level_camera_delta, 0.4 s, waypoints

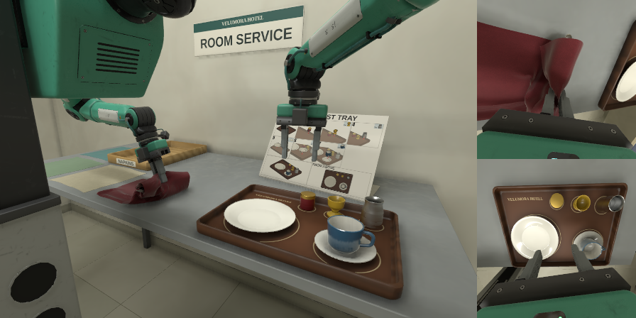R 150 143 592, 0 100 0, 93 0 -36, 60. L -250 269 767, 31 93 -18, 80 -36 -47, 10. Base. Camera 335, 0 25 97, 100 0 0

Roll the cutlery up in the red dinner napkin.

L488506507494500490499 B500500500
